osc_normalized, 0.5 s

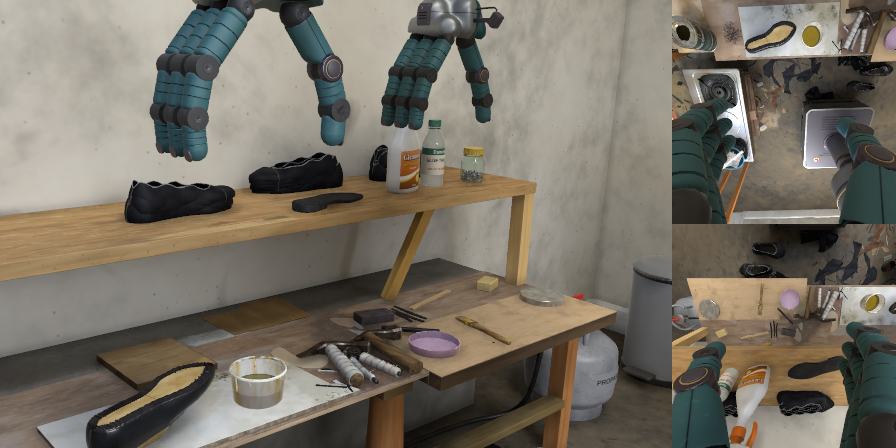R 778 -155 477, 0 0 -100, 0 100 0, 202, tips 0 -119 232, 37 116 235, 0 116 235, -37 116 235. L 547 430 492, 0 0 -100, -4 -100 0, 186, tips 0 109 232, 37 -105 235, 0 -105 235, -37 -105 235. Camera -190 922 587, 75 -62 -23, -63 -77 3

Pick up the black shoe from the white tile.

[-0.001, 0.002, -0.003, 0.000, 0.000, 0.000, -1.00, 0.000, 0.000, 0.000, 0.000, 0.000, 0.000, 0.000, 0.000, 0.000, 0.000, 0.000, 0.000, 0.264, 0.026, -0.441, 0.009, 0.001, -0.458, -0.53, 0.000, -0.073, 0.004, 0.000, 0.116, 0.001, 0.000, 0.116, 0.001, 0.000, 0.116, 0.001]
